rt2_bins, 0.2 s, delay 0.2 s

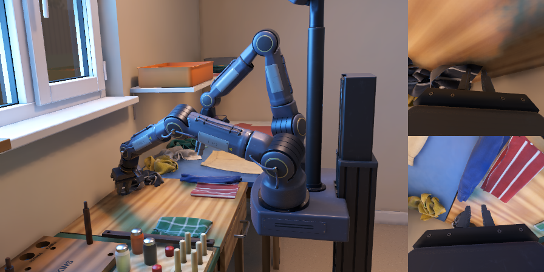R 429 -199 912, 26 0 -97, -55 82 -15, 25. L 716 -54 777, 39 -30 -87, 61 79 0, 24. Base. Camera -9 1355 1353, 25 -94 -23, -97 -25 -4

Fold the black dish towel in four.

0 128 128 128 128 128 128 197 128 128 128 128 128 128 214 128 128 128
